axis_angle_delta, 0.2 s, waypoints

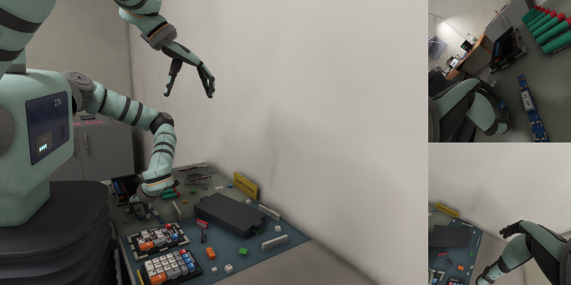R 405 4 1225, 0 0 -100, 100 0 0, 81, tips 13 -10 103, 18 89 104, 3 90 105. L 250 132 804, 0 0 -100, 81 -59 0, 11, tips 14 -23 90, 15 -56 92, 5 -37 63. Base. Camera 390 -612 1297, 12 95 -30, 99 -12 2

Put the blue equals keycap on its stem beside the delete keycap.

right position: 0.0 0.0 0.0
left position: -0.1 0.0 -0.1; rotation: -0.03 0.12 0.99 0.5; gripper: 0.6; thumb: 0.0 -0.4 0.0; index: 0.0 0.4 0.0; middle: 0.0 0.1 0.0
base: 0.0 0.0 0.0
